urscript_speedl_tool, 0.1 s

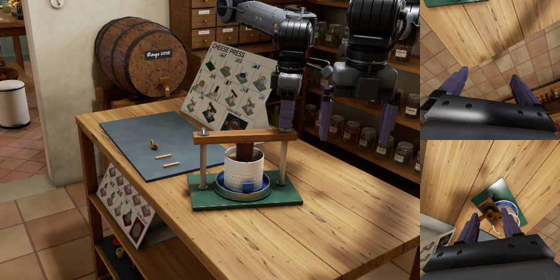R 198 375 992, 0 100 0, -28 0 -96, 49. L 259 289 693, 0 100 0, 99 0 -14, 94. Base. Camera 1399, 1 40 92, 100 -1 0

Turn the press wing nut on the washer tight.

speedl(in_tool([0.000, 0.000, 0.000, 0.00, 0.00, 0.00]), a=5) # right
rq_move(82) # right
speedl(in_tool([0.000, 0.000, 0.000, 0.00, 0.00, 0.00]), a=5) # left
rq_move(0) # left
set_base([0.000, 0.000, 0.00])
